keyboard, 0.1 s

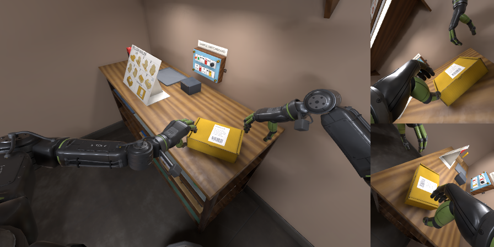R 278 421 382, 0 100 1, -78 -1 63, 57, tips 15 11 124, 21 83 125, 4 83 125, -12 83 122, -28 86 109. L 15 432 376, 37 80 48, -53 60 -60, 47, tips 15 -16 125, 21 -78 126, 4 -78 125, -12 -78 122, -27 -80 110. Base. Head 12 43. Camera 586, 0 69 72, 100 0 0

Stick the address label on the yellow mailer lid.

R> d12 r2 s4 e1 L> a1 r1
